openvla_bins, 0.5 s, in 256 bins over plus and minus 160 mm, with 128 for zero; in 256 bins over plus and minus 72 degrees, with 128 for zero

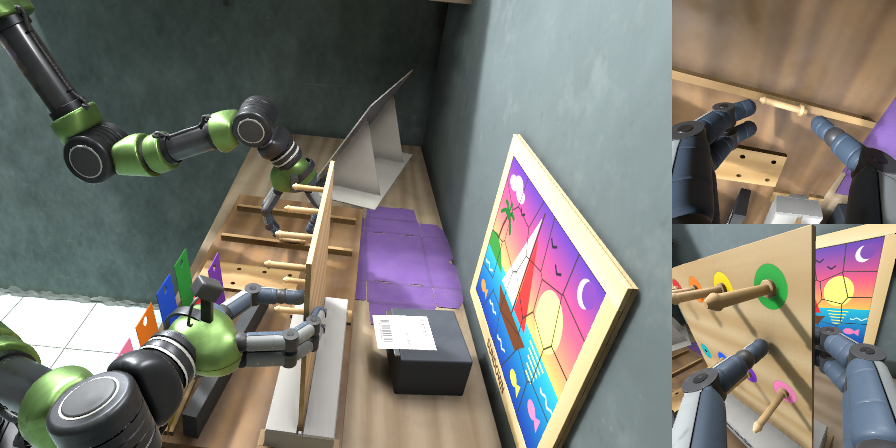R -38 101 591, 86 -19 47, 50 48 -72, 30, tips 0 -24 146, 12 23 147, -12 23 147. L -89 6 1052, -6 86 50, 99 0 11, 53, tips 0 36 146, 12 -35 146, -12 -34 146. Base. Camera 614, 9 -86 -50

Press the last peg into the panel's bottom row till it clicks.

128 128 128 128 128 128 61 128 128 128 128 128 128 128 128 128 127 126 129 127 85 100 59 128 122 128 128 133 128 128 134 128 128 128 128
